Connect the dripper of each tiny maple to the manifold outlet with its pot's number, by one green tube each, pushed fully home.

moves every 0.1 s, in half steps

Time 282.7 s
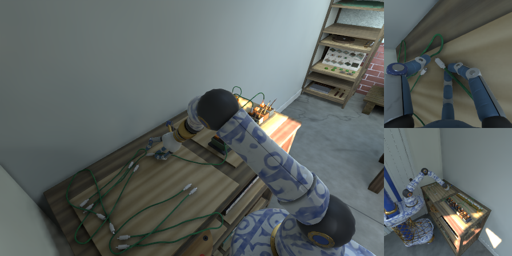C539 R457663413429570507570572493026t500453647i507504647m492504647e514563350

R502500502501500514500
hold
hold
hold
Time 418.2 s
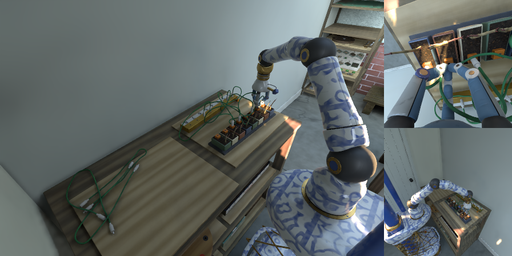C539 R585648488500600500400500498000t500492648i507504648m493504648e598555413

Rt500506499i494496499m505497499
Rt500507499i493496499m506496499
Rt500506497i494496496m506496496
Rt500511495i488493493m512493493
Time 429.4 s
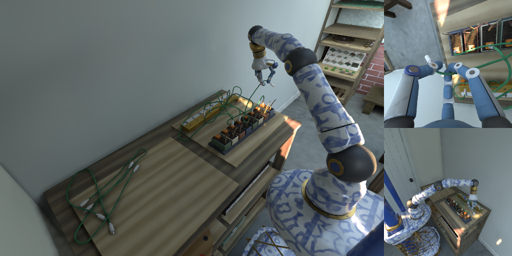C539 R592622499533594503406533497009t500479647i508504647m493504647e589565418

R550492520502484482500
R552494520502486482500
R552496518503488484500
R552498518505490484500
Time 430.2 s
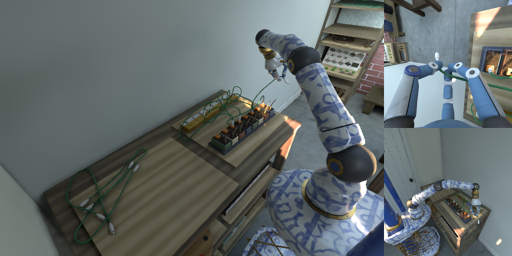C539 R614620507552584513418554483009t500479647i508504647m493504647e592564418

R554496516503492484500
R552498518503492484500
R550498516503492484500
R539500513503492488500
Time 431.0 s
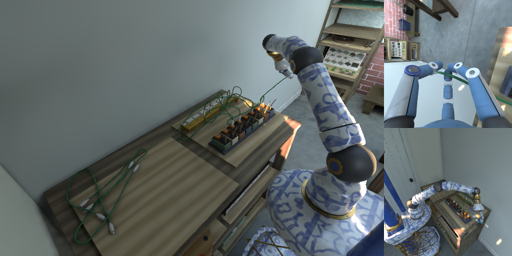C539 R630619512564575520429567478009t500479647i508504647m493504647e594564419

hold
hold
hold
hold
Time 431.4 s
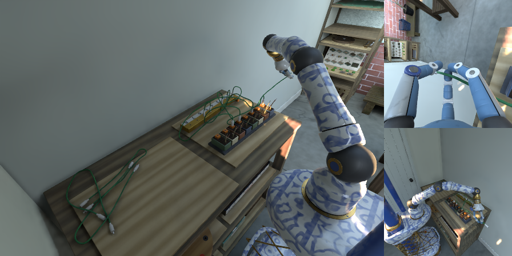C539 R630619513564575520429567478009t500479647i508504647m493504647e594564419

hold
R507498511502488502500
R512498523502478506500
R516496529505474510500
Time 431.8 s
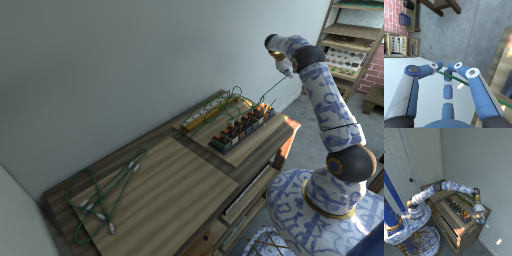C539 R631619515561575525430566473009t500479647i508504647m493504647e596562418

R517498531505472510500
R515498531507470507500
R515498531509470507500
R515498531508470505500
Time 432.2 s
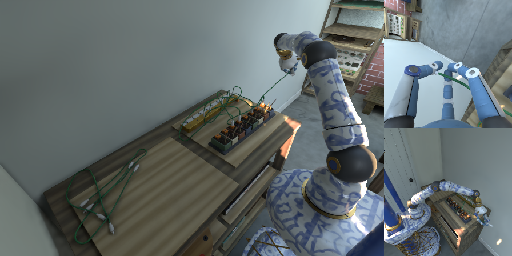C539 R634619521551577538432563462009t500479647i508504647m493504647e602558416

R517498533508470505500
R517498533508472503500
R517498531510472503500
R512498525510476501500
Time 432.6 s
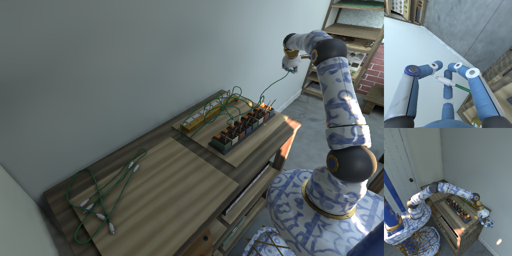C539 R637619529539576552439564453009t500479647i508504647m493504647e609557415

R510498519508482501500
R505500512504488502500
R504500506502494500500
R502500502502498500500
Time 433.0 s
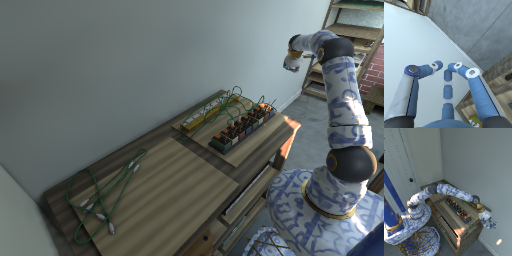C539 R639618533532573560445566449009t500479647i508504647m493504647e613556415

hold
hold
R500498500
hold
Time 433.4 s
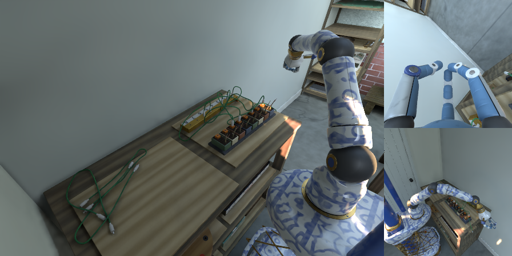C539 R639619533532573561445566449009t500479647i508504647m493504647e613556415

hold
hold
hold
hold
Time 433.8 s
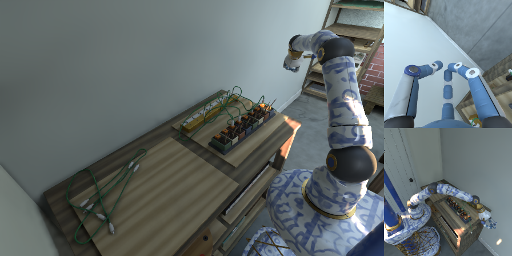C539 R639618533532573561445566449009t500479647i508504647m493504647e613556415

hold
hold
R500500500
hold
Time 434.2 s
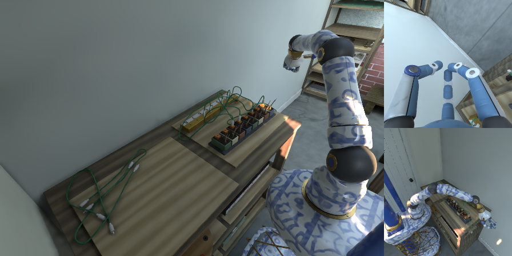C539 R639618533532573561445566449009t500479647i508504647m493504647e613556415

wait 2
R498500498 B500499500
R496500496 B500498500
R496500494 B500497500
R496498494 B500496500
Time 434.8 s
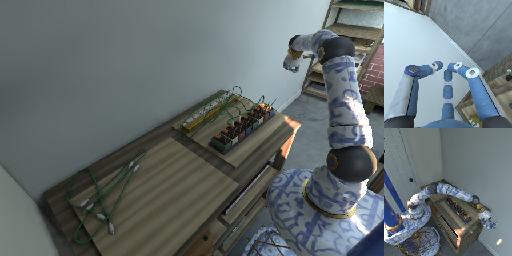C539 R638619533532573561445566449009t500479647i508504647m493504647e613556415

R493498493 B500495500
R493500493 B500494500
R491500491 B500494500
R489500489 B500493500
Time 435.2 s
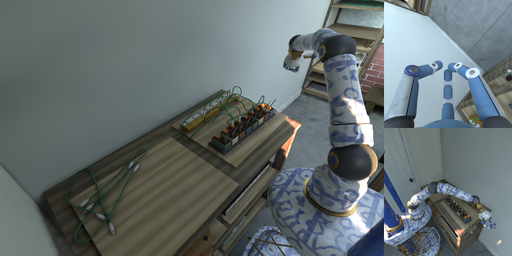C539 R639618533532573561445566449009t500479647i508504647m493504647e613554415

R489500489 B500492500
R489498489 B500491500
R487500487 B500491500
R485498485 B500490500
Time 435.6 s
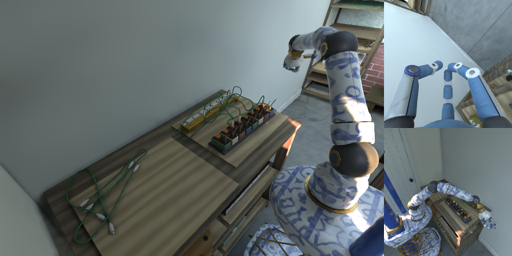C539 R639618533532573561445566449009t500479647i508504647m493504647e614552416

R485500483 B499489500
R485500483 B499488500
R484500481 B500488500
R480500482 B500488500
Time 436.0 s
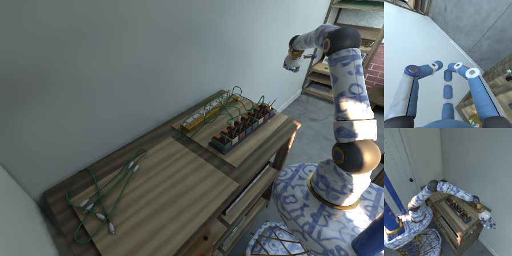C539 R639618532532573561445566449009t500479647i508504647m493504647e615549416

R480500482 B500487500
R480498480 B500486500
R482500479 B500485500
R478500478 B500485500
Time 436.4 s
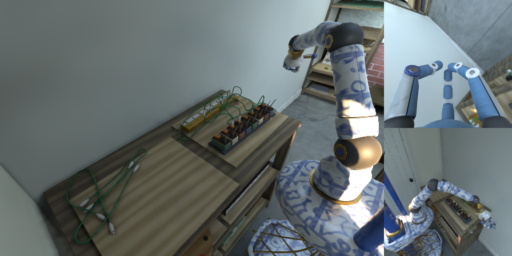C539 R638618533532573561445566449009t500479647i508504647m493504647e616546417

R478500478 B500485500
R478498478 B500484500
R478500476 B499484500
R478500476 B499483500
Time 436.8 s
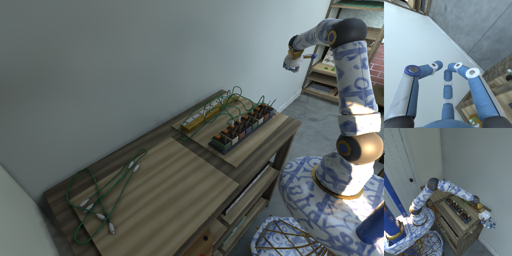C539 R638618532532573561445566449009t500479647i508504647m493504647e618543418

R476500476 B500483500
R474500476e478490482 B500483500
R476500476 B500483499
R476498474 B500482500
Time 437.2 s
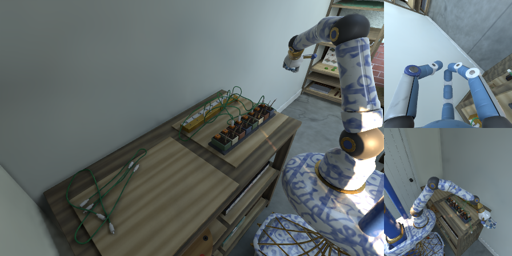C539 R638618532532573561445566449009t500479647i508504647m493504647e620541419

R476500476 B500482500
R474502476 B500482500
R474500472 B499482500
R476498474 B499482500
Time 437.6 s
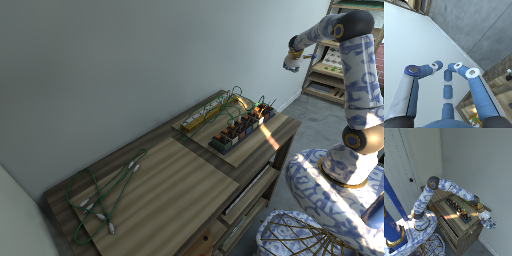C539 R638618532532573561445566449009t500479647i508504647m493504647e622539420

R478500474 B500483500
R474500474 B500482500
R474500476 B500482500
R478500476 B500482500
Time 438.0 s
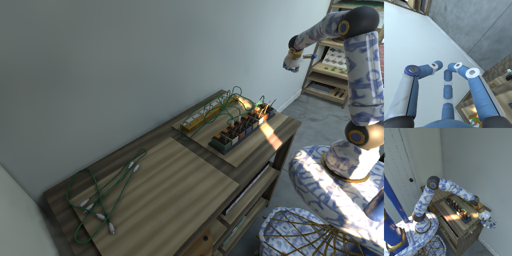C539 R638618532532573561445566449009t500479647i508504647m493504647e626537421

R476500474 B500483500
R474500474 B500483500
R476500476 B500483500
R476500478 B499483500
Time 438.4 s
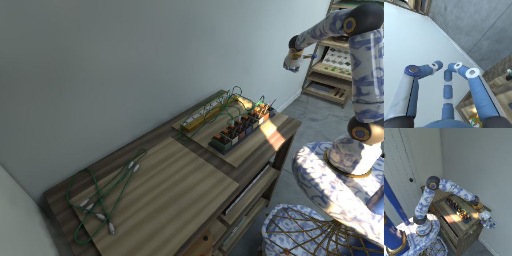C539 R638618532532573561445566449009t500479647i508504647m493504647e629535423

R478500478 B499484500
R480500476 B500484500
R478500478 B500485500
R478500480 B500485500
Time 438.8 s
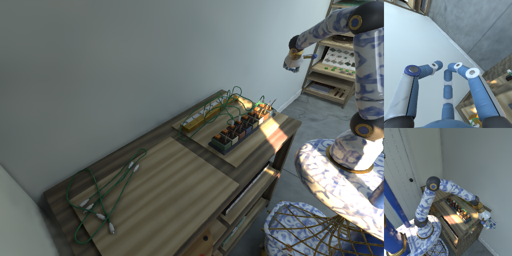C539 R638619532532573561445566449009t500479647i508504647m493504647e633534424

R478498478 B500485500
R480500480 B500486500
R482502481 B500487500
R482500481 B500487500
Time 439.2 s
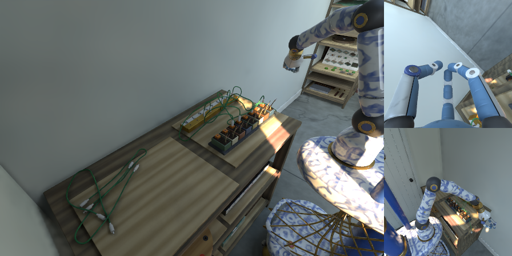C539 R638619532532573561445566449009t500479647i508504647m493504647e637533425

R483498483 B500487500
R485500485 B499488499
R485500483 B499489499
R485500483 B500490500
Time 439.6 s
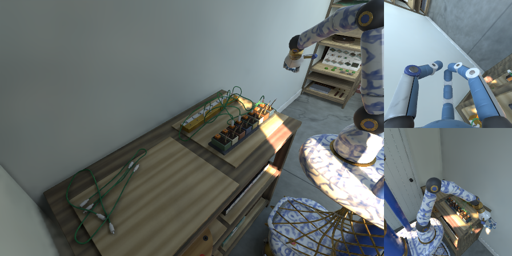C539 R639618532532573561445566449009t500479647i508504647m493504647e641532427

R487500487 B500491501
R487500489 B500492500
R489500489 B500492500
R491500489 B500493500
